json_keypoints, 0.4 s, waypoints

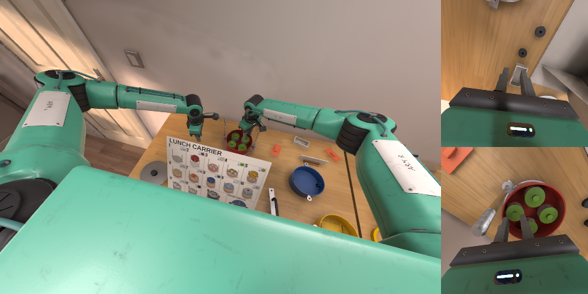R 647 -2 90, 0 0 -100, -78 63 0, 25. L 544 239 121, 0 0 -100, -99 -13 0, 25. Base. Camera 125 19 740, 52 13 -84, 25 -97 0
{"right": {"points": [646.9, -1.6, 209.8, 664.2, -16.0, 89.9, 629.4, 12.1, 89.8]}, "left": {"points": [544.5, 239.0, 240.5, 522.0, 235.8, 120.6, 566.3, 241.8, 120.4]}, "base": [0.0, 0.0, 0.000]}

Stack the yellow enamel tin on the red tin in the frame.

{"right": {"points": [646.1, -2.5, 304.3, 659.6, -21.0, 184.4, 632.8, 14.8, 184.2]}, "left": {"points": [544.3, 239.0, 240.4, 521.9, 235.9, 120.5, 566.3, 241.9, 120.4]}, "base": [0.0, 0.1, 0.000]}
